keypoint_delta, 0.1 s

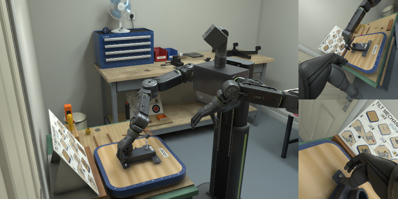R -126 771 1176, 0 100 0, -85 0 -53, 20, tips 13 23 105, 20 55 105, 6 56 105, -8 33 56, -18 33 50. L 236 560 1104, 0 100 0, 99 0 -14, 81, tips 13 10 103, 18 -89 104, 3 -90 105, -11 -90 102, -24 -88 86. Base. Camera 890, 0 36 93, 100 1 0

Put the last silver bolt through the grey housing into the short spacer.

R500447508496500497504499501t500500500i500499500m500500500l500500500 L500500500 B500500500
